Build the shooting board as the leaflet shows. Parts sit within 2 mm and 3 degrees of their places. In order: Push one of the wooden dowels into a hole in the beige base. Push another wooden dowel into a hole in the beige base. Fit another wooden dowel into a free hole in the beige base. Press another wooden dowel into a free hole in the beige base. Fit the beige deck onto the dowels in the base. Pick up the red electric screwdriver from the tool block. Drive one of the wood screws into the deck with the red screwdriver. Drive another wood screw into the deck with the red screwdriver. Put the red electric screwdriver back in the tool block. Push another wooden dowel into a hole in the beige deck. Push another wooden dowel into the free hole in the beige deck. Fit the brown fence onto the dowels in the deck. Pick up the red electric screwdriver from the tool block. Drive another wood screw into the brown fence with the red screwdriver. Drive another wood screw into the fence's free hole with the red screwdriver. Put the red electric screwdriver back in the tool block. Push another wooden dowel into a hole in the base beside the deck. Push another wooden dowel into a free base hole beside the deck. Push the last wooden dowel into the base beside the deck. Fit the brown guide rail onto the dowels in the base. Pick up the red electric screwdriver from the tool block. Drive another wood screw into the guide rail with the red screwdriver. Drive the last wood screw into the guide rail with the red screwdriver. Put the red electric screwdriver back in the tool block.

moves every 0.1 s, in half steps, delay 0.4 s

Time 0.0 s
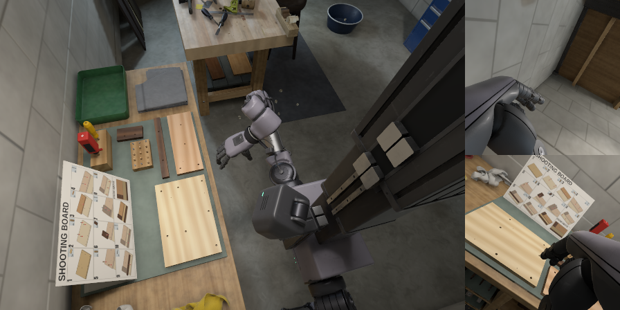C561 R511717366500600500403500476096t515488623i526605624m505606625r484606622l460602603e539716437 L519738223426450546493573568096t515512623i526394624m505394625r484394622l460398603e622803245

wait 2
Rr501490501l500498501
Rr504458494l505476507
Rr505437467l511447495
Rr504449447l512440467
Rr501477457l507461453
Rr500496479l502489465
Rr500499493l499501485
Rr500500495l500501494
R500498500e500498500 L500498500
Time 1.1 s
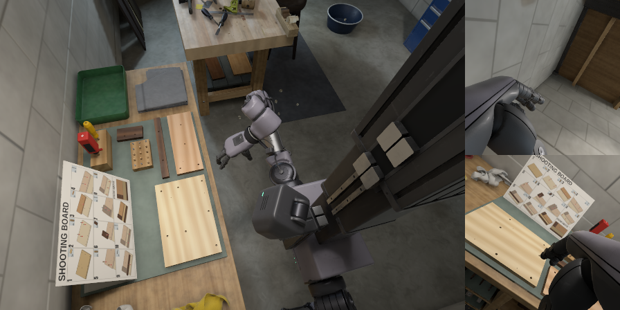C561 R511717366500600500403500476096t515488623i526605624m505606625r489543591l471549598e539716437 L519738223426450546493573568096t515512623i526394624m505394625r484394622l460398603e622803245

R500492500r500501498e500494500 L500492500
R500486500e500486500 L500486500e500486500
R500480500e500480500 L500480500e500478500
R500472500e498472501 L500474500e500472500
R500466500e497464499 L500466500e500464500
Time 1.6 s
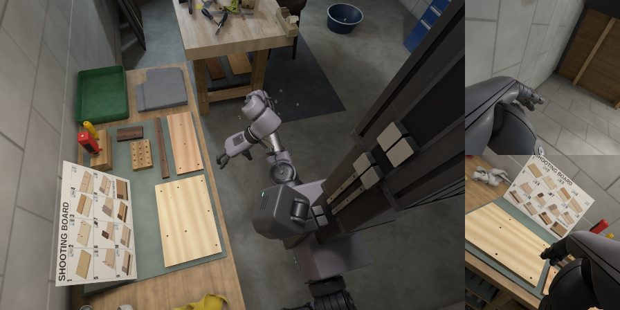C561 R511717366500600500403500476096t515488623i526605624m505606625r489540567l473537560e539716437 L519738223426450546493573568096t515512623i526394624m505394625r484394622l460398603e622803245

R499460498e511456502 L500460500e500460500
R499454498e531442504 L500452500e499458498
R500446500e549432506 L500448500e497458497
R500450500e531440504 L500452500e497458499
R500456500e509454501 L500456500e500458500
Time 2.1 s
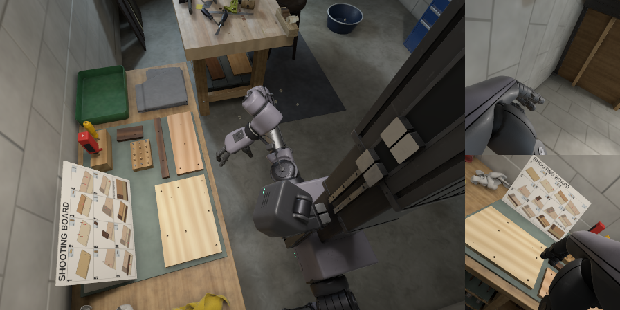C561 R512710366500600500403500476096t515488623i526605624m505606625r489540566l473537560e539710437 L519732223426450546493573568096t515512623i526394624m505394625r484394622l460398603e622797245

R499458498e497460499 L500458500e500458500
R500458500e494460500 L500460500e500458500
R500460500e497460499 L500460500e500458500
R500462500e496464499 L500462500e501460502
R500460500e502458499 L500460500e500460500
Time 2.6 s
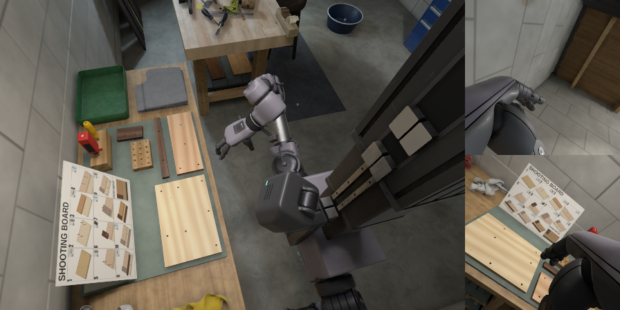C561 R511697366500600500403500476096t515488623i526605624m505606625r489540566l473537560e547694438 L519719223426450546493573568096t515512623i526394624m505394625r484394622l460398603e621786244

R500460500e498460501 L500460500e500458500
R500458500e504456501 L500458500e500458500
R499460498e500458500 L500460500e500460500
R500460500e496462499 L500460500e500458500
R500462500e491464499 L500462500e500460500
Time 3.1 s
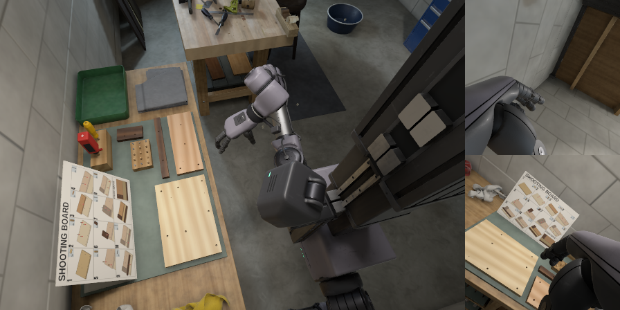C561 R511686366500600500403500476096t515488623i526605624m505606625r489540566l473537560e546683438 L519708223426450546493573568096t515512623i526394624m505394625r484394622l460398603e621775244

R500462500e496464499 L500462500e500460500
R500460500e498460501 L500460500e500458500
R500456500e509454501 L500456500e500458500
R500458500e506456500 L500458500e500458500
R500460500e498460501 L500460500e500458500
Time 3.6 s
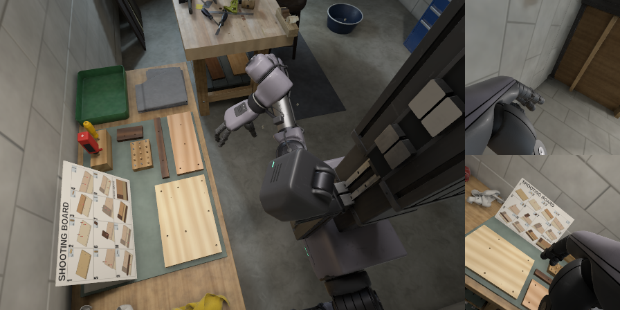C561 R511675366500600500403500476096t515488623i526605624m505606625r489540566l473537560e546672438 L519697223426450546493573568096t515512623i526394624m505394625r484394622l460398603e621764244

R500460500e491464499 L500460500e500458500
R500458500e504456501 L500458500e500458500
R500458500e504456501 L500458500e500458500
R500462500e492464501 L500462500e500460500
R500460500e498460501 L500460500e500460500
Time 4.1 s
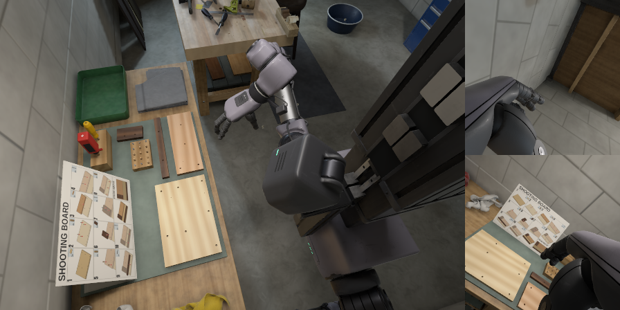C561 R511664366500600500403500476096t515488623i526605624m505606625r489540566l473537560e546661438 L519686223426450546493573568096t515512623i526394624m505394625r484394622l460398603e621753244

R500460500e498460501 L500460500e500458500
R500460500e497462499 L500462500e500460500
R500458500e498460501 L500458500e500458500
R500458500e509454501 L500456500e500460500
R500460500e504458501 L500460500e500460500
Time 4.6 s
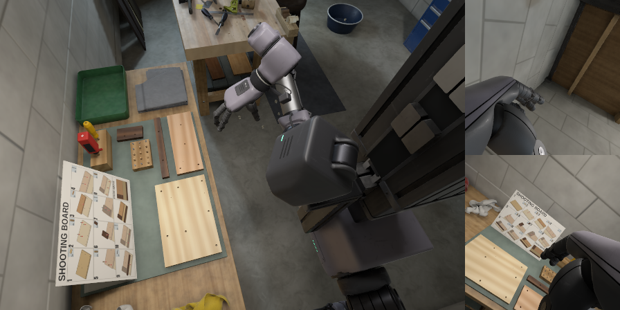C561 R511653366500600500403500476096t515488623i526605624m505606625r489540566l473537560e546650438 L519674223426450546493573568096t515512623i526394624m505394625r484394622l460398603e621741244

R500462500e494464500 L500462500e500458500
R500460500e500460500 L500460500e500460500
R500458500e500458500 L500458500e500458500
R500458500e498458501 L500458500e500458500
R499460498e500458500 L500460500e500458500
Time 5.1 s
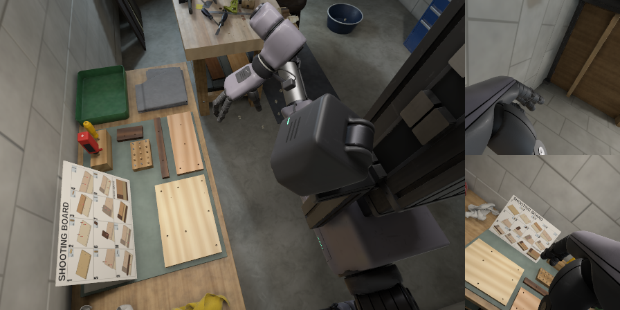C561 R511642366500600500403500476096t515488623i526605624m505606625r489540566l473537560e547639438 L519663223426450546493573568096t515512623i526394624m505394625r484394622l460398603e621730244

R500460500e494462500 L500460500e501458502
R500466500e467476497 L500466500e501456504
R500474500e442492493 L500474500e503460503
R500480500e464492494 L500480500e503472501
R500488500e493488498 L500486500e500486500
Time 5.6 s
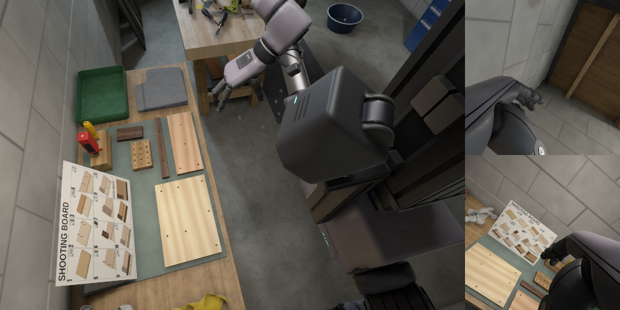C561 R511631366500600500403500476096t515488623i526605624m505606625r489540566l473537560e546628438 L519652223426450546493573568096t515512623i526394624m505394625r484394622l460398603e621719244

R501494502e504492501
Re504498501
hold
hold
hold
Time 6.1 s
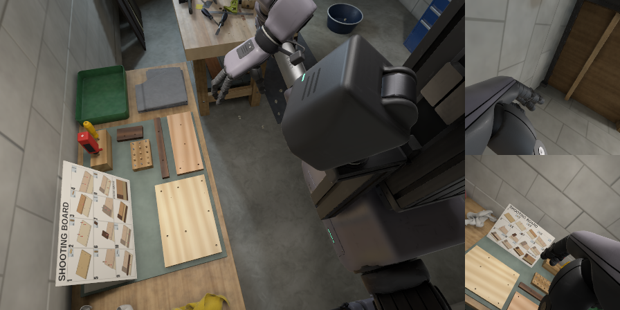C561 R511625365500600500403500476096t515488623i526605624m505606625r489540566l473537560e538624437 L519646223426450546493573568096t515512623i526394624m505394625r484394622l460398603e622711245

R500500500 B499499502
B494494508
B486487518
B477480529
B470474539
B465468547
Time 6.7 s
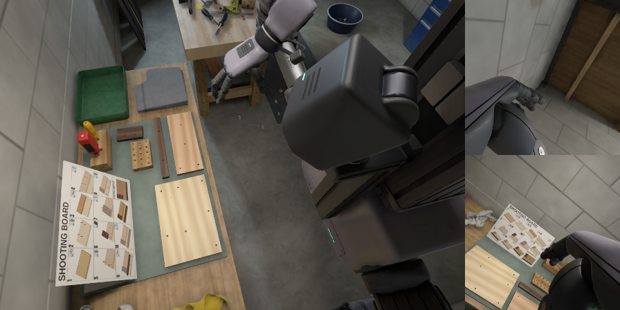C561 R511624366500600500403500476096t515488623i526605624m505606625r489540566l473537560e538624437 L519646223426450545493573568096t515512623i526394624m505394625r484394622l460398603e622711245

B460462554
B456457559
B454455562
B452453566
B451452567
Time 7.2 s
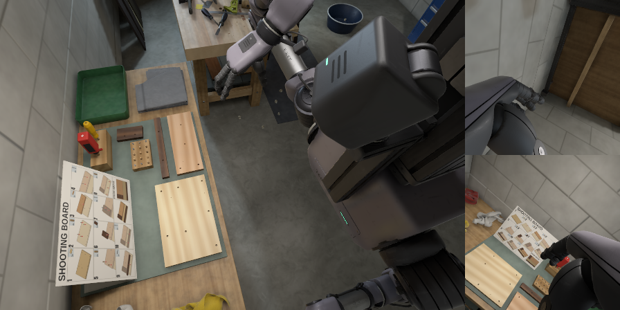C561 R514624371500600500407500464096t515488623i526605624m505606625r489540566l473537560e532623445 L538646231422450537485573567096t515512623i526394624m505394625r484394622l460398603e638711264

B453454564
B455456561
B458459558
B462463552
B468470543
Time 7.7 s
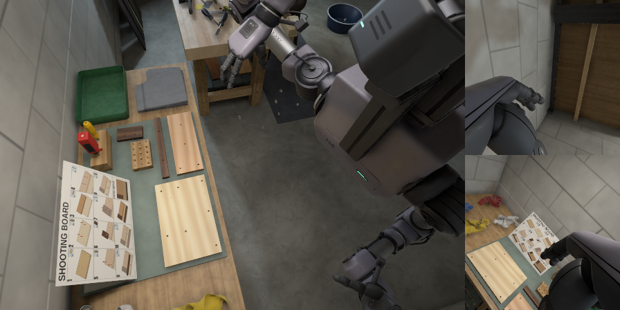C561 R516624384500600500418500443096t515488623i526605624m505606625r489540566l473537560e516623460 L573646253415450517470573561096t515512623i526394624m505394625r484394622l460398603e661710310

B473476536
B480482527
B488489516
hold
hold
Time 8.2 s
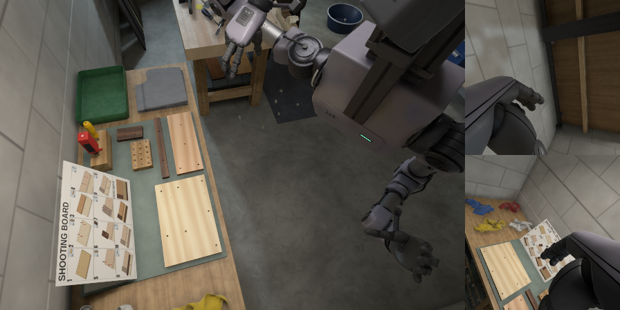C561 R515624395500600500431500428096t515488623i526605624m505606625r489540566l473537560e500623470 L597646279413450499458573554096t515512623i526394624m505394625r484394622l460398603e673711352

B500500500
R500500500
R502500499499500498500
R506502493498502493500
R509504490497504489500
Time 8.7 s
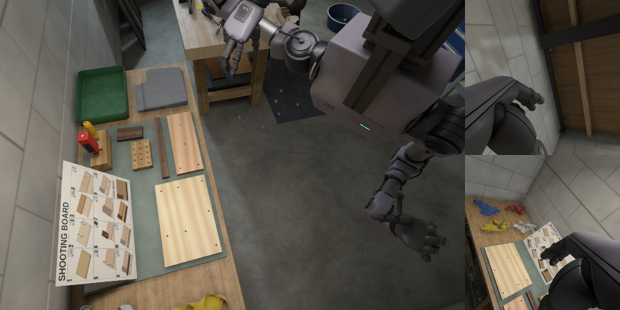C561 R514624398500600500435500424096t515488623i526605624m505606625r489540566l473537560e495624472 L603646286414450494455573552096t515512623i526394624m505394625r484394622l460398603e674711364

R512506487494506486500
R516506480493506481500
R521506477492510477500
R526508476492512471500
R527508471489514466500
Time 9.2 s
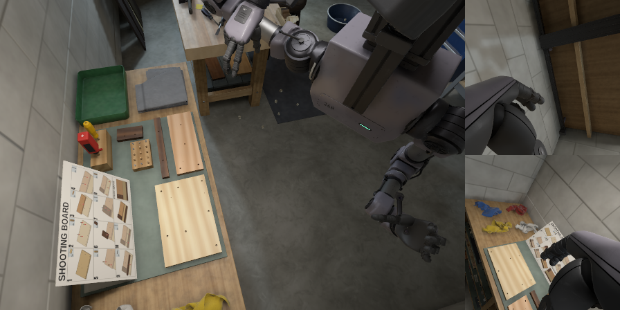C561 R516625397505600499434502425096t515488623i526605624m505606625r489540566l473537560e495623472 L603646286414450494454573552096t515512623i526394624m505394625r484394622l460398603e674711364

R530506469491516460500
R534504468493520454500
R539502466494524450500
R540500464495526446500
R540498464497530441500
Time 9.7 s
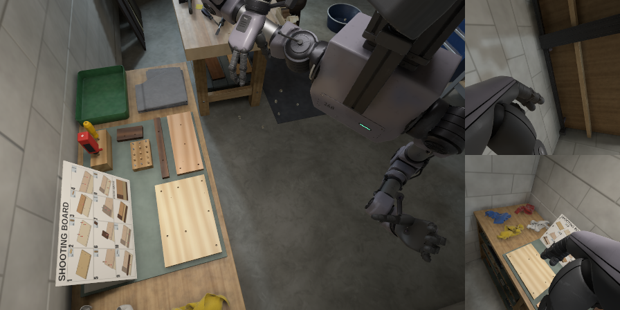C561 R522627390527596489429513431096t515488623i526605624m505606625r489540566l473537560e494624471 L603646286414450494454573551096t515512623i526394624m505394625r484394622l460398603e674711364

R538494463500534435500
R536490463504536430500
R533486460510540424500
R529484458515544419500
R523482459522546417500
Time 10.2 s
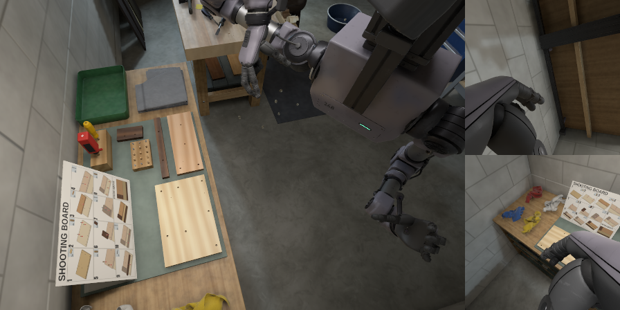C561 R534626380565572474429545447096t515488623i526605624m505606625r489540566l473537560e493623470 L603646286414450494454573551096t515512623i526394624m505394625r484394622l460398603e674711364

R515482456528548412500
R505486456535550408500
R495488453540552405500
R487492452548552401500
R482498455553550397500
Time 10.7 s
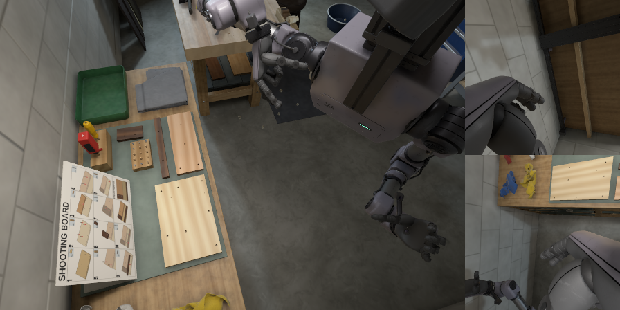C561 R543621369583520449464591477096t515488623i526605624m505606625r489540566l473537560e492625468 L603646286414450494454573551096t515512623i526394624m505394625r484394622l460398603e674711364

R477500458559546390500
R473496465563540385500
R469492472568534376500
R465490477570524366500
R459490482570514362500
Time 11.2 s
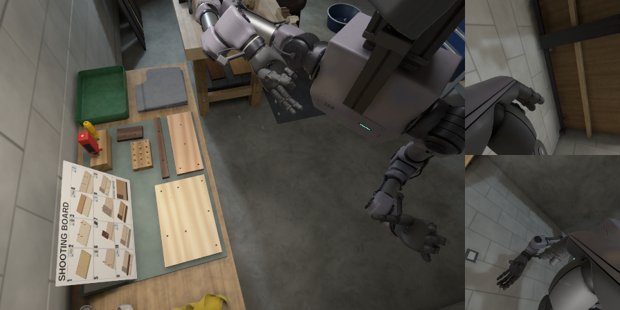C561 R540617355549485414550585514096t515488623i526605624m505606625r489540566l473537560e490628466 L603646286414450494454573551096t515512623i526394624m505394625r484394622l460398603e674711364

R451492483570506360500
R446498484571500358500
R440508484572494354500
R436518485566488355500
R432528484562484353500
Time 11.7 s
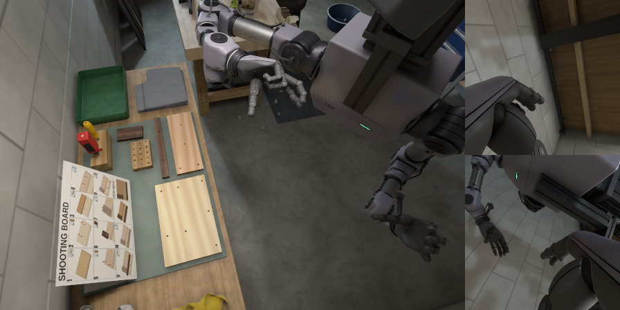C561 R530616347518513402595472514096t515488623i526605624m505606625r489540566l473537560e489638465 L603646286414450494454573551096t515512623i526394624m505394625r484394622l460398603e674711364

R434538485559480357500
R433550487554476359500
R437560488546476363500
R443570488543476369500
R447580489539476368500e529546508
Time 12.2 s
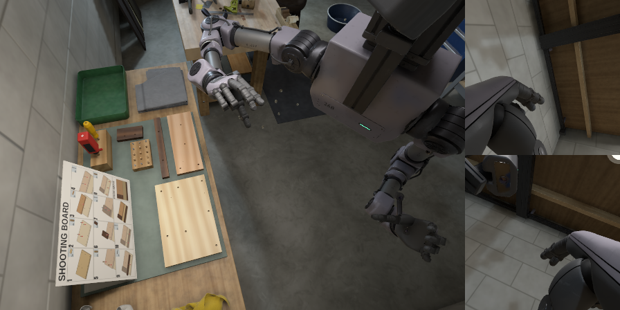C561 R515619344557523421495405469096t515488623i526605624m505606625r489540566l473537560e492652466 L603646286414450494454573551096t515512623i526394624m505394625r484394622l460398603e674711364

R457584491534478377500e533550508
R465594492530478377500
R474594495527480387500
R482596497524482390500
R492594500520484395500
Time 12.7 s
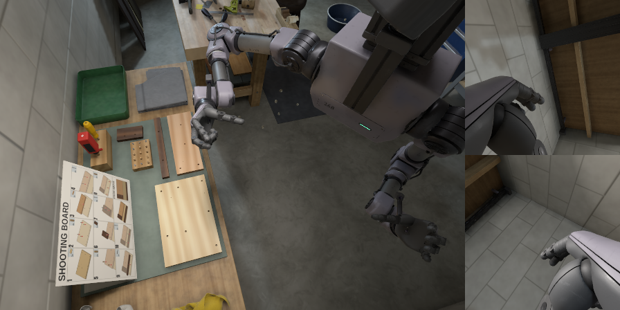C561 R499634341569464436429489430096t515488623i526605624m505606625r489540566l473537560e499662468 L603646286414450494454573551096t515512623i526394624m505394625r484394622l460398603e674711364

R501588502517486405500
R509580505515486413500
R513574506513488420500
R517566505513490429500
R519556506510490436500
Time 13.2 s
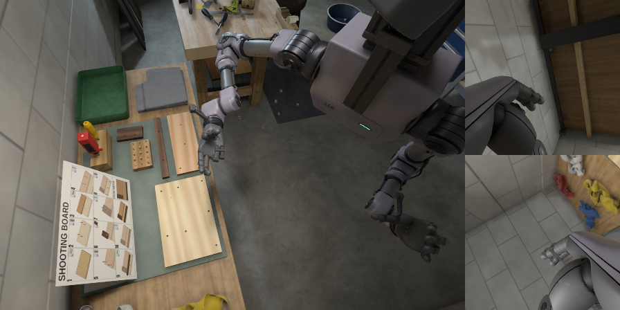C561 R492658340518429432477564427096t515488623i526605624m505606625r489540566l473537560e507672471 L603646286414450494454573551096t515512623i526394624m505394625r484394622l460398603e674711364

R521546506508492444500
R522540504505494454500
R517530505505494462500
R513522504504496472500
R508514502503498482500
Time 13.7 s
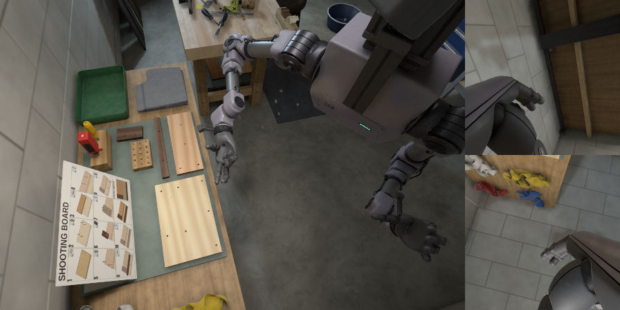C561 R494677341476439424535567435096t515488623i526605624m505606625r489540566l473537560e513676474 L603646286414450494454573551096t515512623i526394624m505394625r484394622l460398603e674711364

R504508501503498490500
hold
hold
R490512497505498506500t500501500i500499500m500499500
R483524495509494511500t500504501i500496501m500496500e482492491
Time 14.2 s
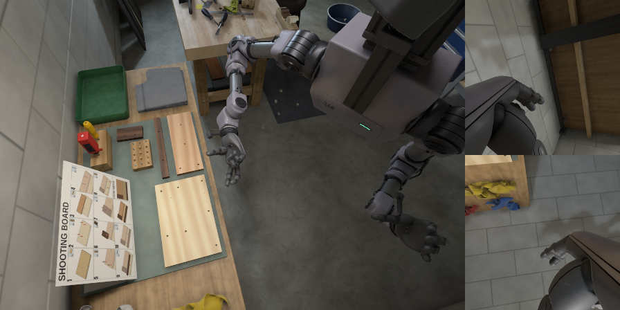C561 R498685342461453421558554439096t515488623i526605624m505606625r489540566l473537560e517677475 L603646286414450494454573551096t515512623i526394624m505394625r484394622l460398603e674711364

R479526494510492515500t500507501i499493501m500492500e501518488
R478526496510494517500t500509501i499491501m500490500e522534490
R478530498511496520500t500510500i499490500m500489500
R471530500512494524500t500511500i499490500m500489500
R465534500512494531500t500511500i499490500m500489500
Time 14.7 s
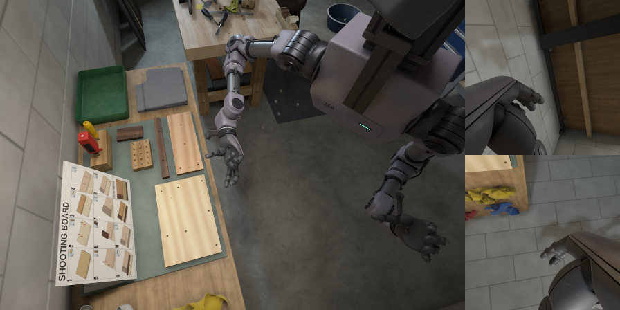C561 R496688342464455418558558443096t515489623i526604625m505605625r489540566l473537560e514676474 L603646286414450494455573551096t515512623i526394624m505394625r484394622l460398603e674711364

R463534499513494533500t500511500i499490500m500489500
R464534502513494533500t500511500i499489500m500489500
R463532504513494533500t500511500i499490500m500489500
R463532506513494533500t500510500i499489500m500489500
R463530506513494533500t500510500i499489500m500489500
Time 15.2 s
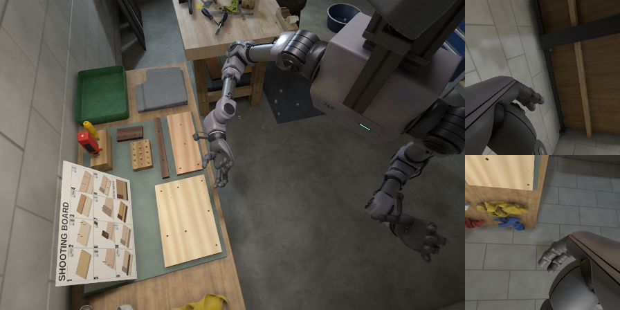C561 R489696341479458412546575453068t515505624i524588626m505588625r489540566l473537560e516682471 L603646286414450494454573551096t515512623i526394624m505394625r484394622l460398603e674711364

R463528506513494533500t500509500i499489500m500489500
R462528508511496532500t500510500i499494500m500495500
R462528508511496532500t500508500i499494500m500495500
R464528510514494531500t500503500m500497500
R464528510515494534500m500499500
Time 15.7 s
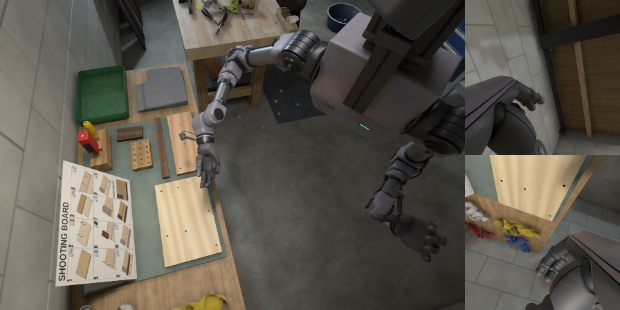C561 R480705341497465406522591465035t515521624i523571626m505571625r489540566l473537560e515685467 L603646286414450494454573551096t515512623i526394624m505394625r484394622l460398603e674711364

R463530512515494534500t500506498i500496498m500496498r500500499l500500499
R466528511514494531500t500502500i500500499m500499500r500499500l500501500
R463526512514492531500i500501500r500499500
R463526514514492531500r500500501
R462526516516492532500r500501500
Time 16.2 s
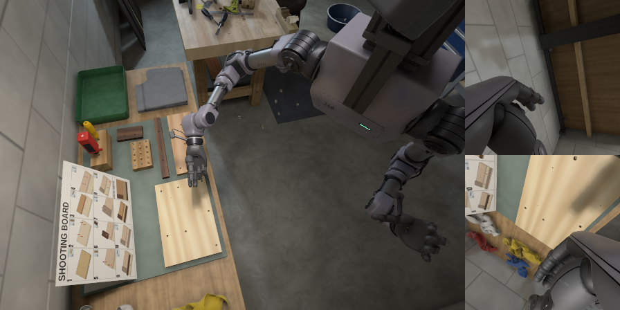C561 R471714344511478403494597477018t515530624i522562626m505563625r489540566l473537560e514688464 L603646286414450494454573551096t515512623i526394624m505394625r484394622l460398603e674711364

R464526517516492532500l500499500
R464524515516492532500
R466526517518492530500
R465524519518492530500
R465524519518490530500
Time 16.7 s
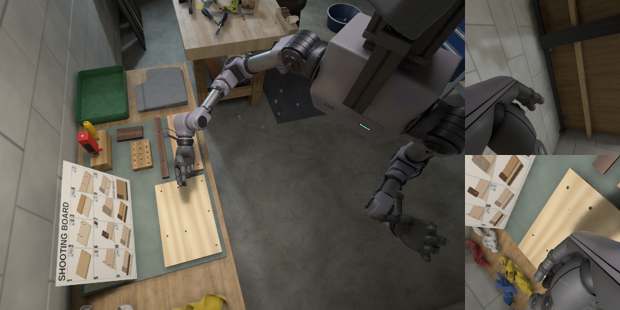C561 R461722347523496403467594489015t515532624i522562625m505562625r489540566l473538560e514690460 L603646286414450494454573551096t515512623i526394624m505394625r484394622l460398603e674711364

R465524519519490528500
R465524519519490528500
R467522521519490528500
R467522521519488528500
R466522523521488527500
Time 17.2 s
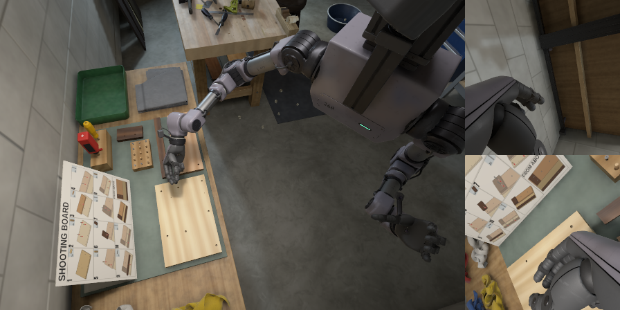C561 R452729352529519406442581499015t515532624i522562625m505562625r489540566l473537560e513692456 L603646286414450494454573551096t515512623i526394624m505394625r484394622l460398603e674711364

R466520523521488527500
R468518524521488527500
R470518525522488525500
R470518525522488525500
R467518526524486526500
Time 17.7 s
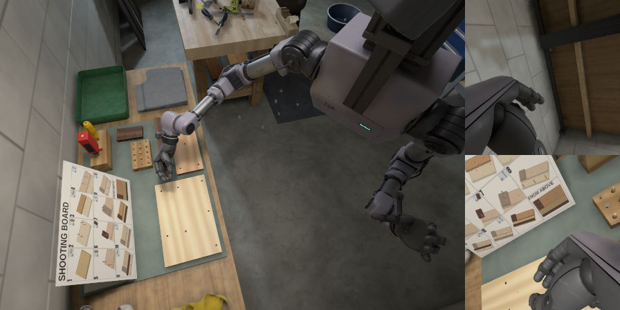C561 R443737358531544415423563504015t515532624i522562625m505562625r489540566l473537560e512694452 L603646286414450494454573551096t515512623i526394624m505394625r484394622l460398603e674711364

R469516526524486524500
R472514525523486521500
R471514527525486522500
R471512527525486522500
R471512527525484522500
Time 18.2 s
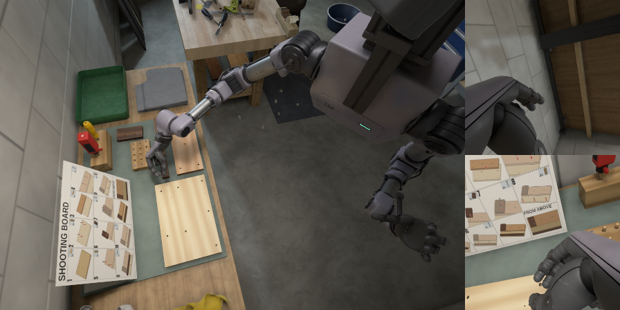C561 R434742366527567431409541505015t515532624i522562625m505562625r489540566l473537560e511696448 L603646286414450494454573551096t515512623i526394624m505394625r484394622l460398603e674711364

R473512529527484521500
R475508528526486518500
R475506528526486518500
R475508528528484519500
R476506526528484517500
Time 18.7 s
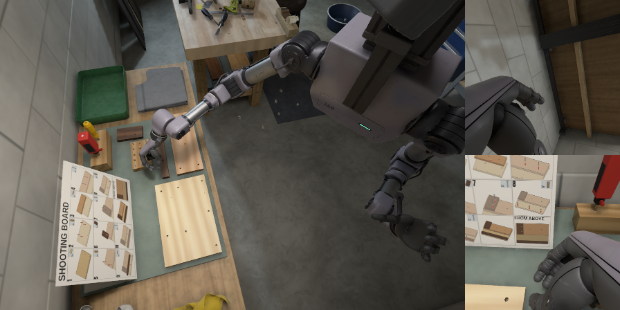C561 R426747374520585452402522498015t515532624i522562625m505562625r489540566l473537560e510697444 L603646286414450494454573551096t515512623i526394624m505394625r484394622l460398603e674711364

R476504526528484517500
R478502527527484514500
R481502523523486513500
R484500518520488510500
R490502514515492506500
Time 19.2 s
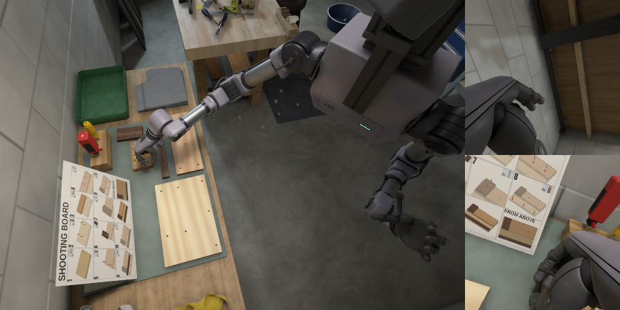C561 R419749383510597478401507487015t515532624i522562625m505562625r489540566l473537560e509697440 L603646286414450494454573551096t515512623i526394624m505394625r484394622l460398603e674711364

R491500508509494505500
hold
hold
R500500500
hold
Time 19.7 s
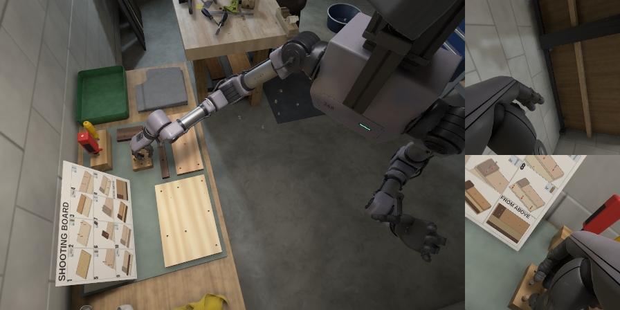C561 R414750389501600498403501476015t515532624i522562625m505562625r489540566l473537560e508698437 L603646286414450494454573551096t515512623i526394624m505394625r484394622l460398603e674711364

hold
R500516500
R500532500
R501544498
R498548499
R498544499
R498532499
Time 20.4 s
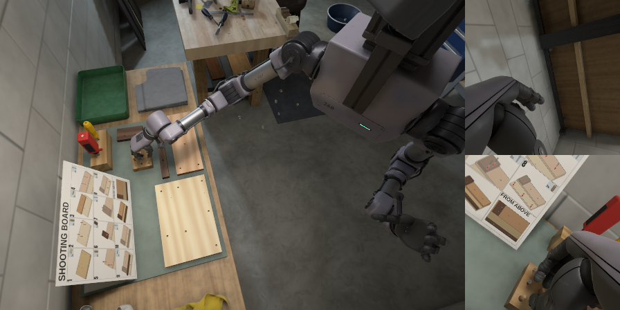C561 R413752390500600500403500475015t515532624i522562625m505562625r489540566l473537560e508698436 L603646286414450494454573551096t515512623i526394624m505394625r484394622l460398603e674711364

R498522499
R501512498
R500504500
hold
hold
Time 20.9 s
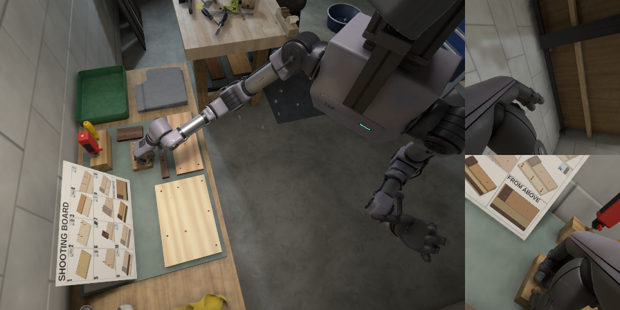C561 R412762390500600500403500475015t515532624i522562625m505562625r489540566l473537560e509701430 L603646286414450494454573551096t515512623i526394624m505394625r484394622l460398603e674711364

hold
Rt500504500i500496500m500496500
R500500500t500505500i500495500m500495500
Rt500505500i499494500m500495500
Rt500505500i499494500m500494500
Rt500505500i499494500m500495500
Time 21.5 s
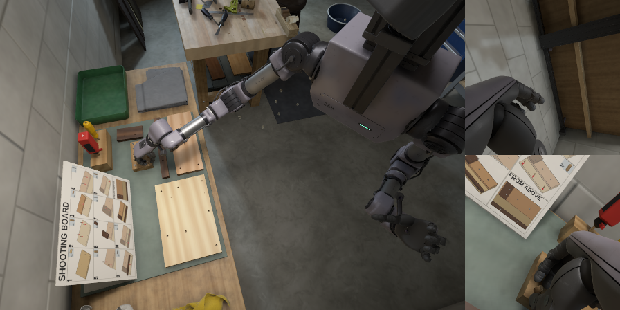C561 R413763390500600500403500475015t515532624i522562625m505562625r489540566l473537560e510701429 L603646286414450494454573551096t515512623i526394624m505394625r484394622l460398603e674711364

Rt500505500i500495500m500494500
Rt500503499i500498499m500499499
Rt501507497i500497498m500497498r500500498l500501498
Rt501509496i500496498m500497497r500500497l500500497
Rt501510496i500495498m500495497
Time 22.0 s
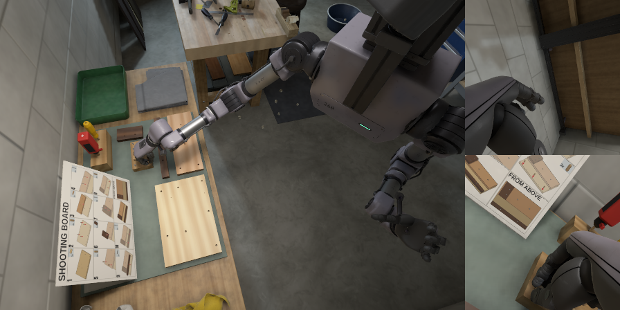C561 R412763390500600500403500475001t515538625i521554626m505554626r489540566l473537560e510701429 L603646286414450494454573551096t515512623i526394624m505394625r484394622l460398603e674711364

Rt500509498m500495498r500500497l500500498
Rt500508498i500494498r500500497l500500498
Rl500500498
R500486500r500500497l500500498
R501466498
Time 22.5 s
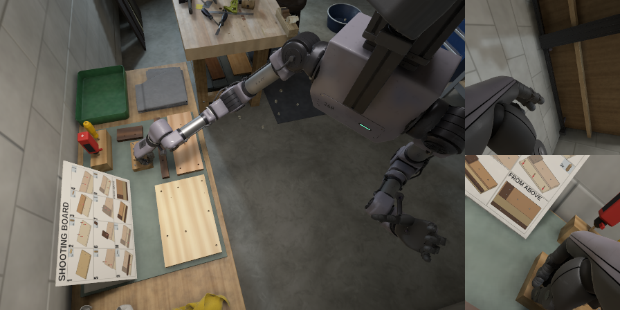C561 R413764390500600500403500475000t516540624i521553625m505554625r489540563l473537557e510701429 L603646286414450494454573551096t515512623i526394624m505394625r484394622l460398603e674711364

R508452486t501509497i500496499r500501497l500501498
R521452464
R533468439
R543490419m500494497r500501498l500501498
R548504408500502500500
